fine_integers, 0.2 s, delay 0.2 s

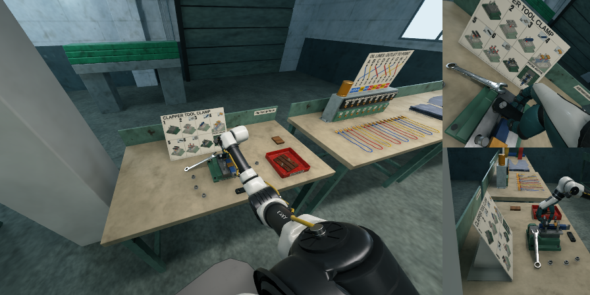R 581 -413 980, -4 4 -100, 97 -23 -5, 23, tips 15 28 124, 23 66 125, 6 65 125, -10 43 56, -22 42 51. Base. Camera 64 -51 1568, 64 -41 -65, -53 -85 0
58125,-41261,98004,-24266,-19099,107,2279,1509,2764,12408,2281,6553,12494,575,6533,12503,-999,4300,5585,-2187,4166,5103,0,0,0

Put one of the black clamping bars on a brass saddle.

58071,-41272,97655,-24276,-19097,95,786,1732,4716,11817,2257,5594,12223,549,5565,12141,-1012,4327,5571,-2130,4124,5142,0,13,-1
